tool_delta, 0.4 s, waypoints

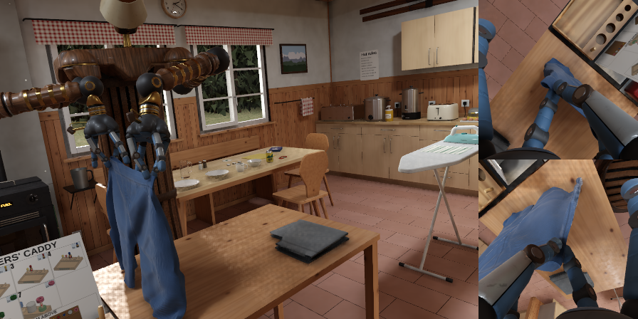R -510 218 1274, 9 99 -7, 63 0 78, 0, tips 0 -6 181, 116 0 177, 1 12 183, -116 0 177. L -295 218 1009, -5 92 -40, -82 -26 -50, 0, tips 0 3 180, 116 0 177, -4 -12 184, -116 0 177. Base. Camera 1481, -2 20 98, 100 10 0

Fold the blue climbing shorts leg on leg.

R494557561499498497501t500538472i500500500m499447454r500500500 L482429540500500500500t500466474i500500500m504557453r500500500 B500500500
